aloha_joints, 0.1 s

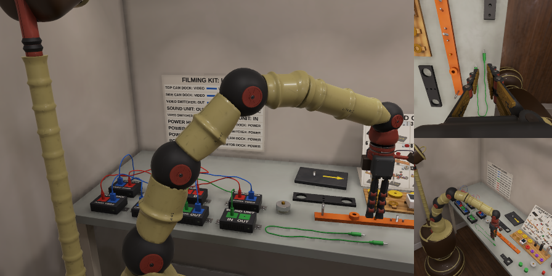R joints 50 21 15 74 1 69 -152, 451 -501 936, 1 0 -100, -98 -20 -1, 21. Torso joints 25. Base. Camera -564 -446 1489, 86 40 -33, 41 -91 -4
[0.877, 0.373, 0.261, 1.289, 0.009, 1.212, -2.648, 0.16, 0.025, 0.000, 0.000, 0.000]

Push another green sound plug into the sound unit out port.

[0.886, 0.391, 0.290, 1.305, 0.010, 1.151, -2.657, 0.16, 0.025, 0.000, 0.000, 0.000]
